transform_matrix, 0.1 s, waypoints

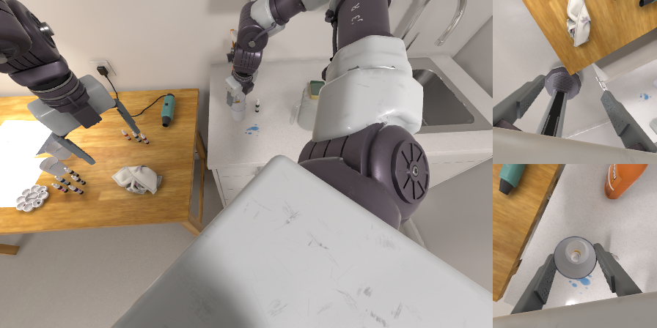R 523 -486 102, 33 -11 -94, -9 -99 9, 65. L 511 -57 261, 0 0 -100, 0 -100 0, 104. Camera 100 -55 626, 33 -38 -86, -75 -66 0
right matrix: 0.938 -0.091 0.333 0.523 -0.056 -0.992 -0.115 -0.486 0.341 0.089 -0.936 0.102; gripper: 0.065
left matrix: 1.000 -0.001 -0.002 0.511 -0.001 -1.000 0.003 -0.057 -0.002 -0.003 -1.000 0.261; gripper: 0.104

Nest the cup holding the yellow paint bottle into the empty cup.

right matrix: 0.938 -0.040 0.344 0.523 -0.034 -0.999 -0.024 -0.488 0.345 0.011 -0.939 0.102; gripper: 0.057
left matrix: 1.000 0.000 -0.001 0.511 0.000 -1.000 0.001 -0.057 -0.001 -0.001 -1.000 0.260
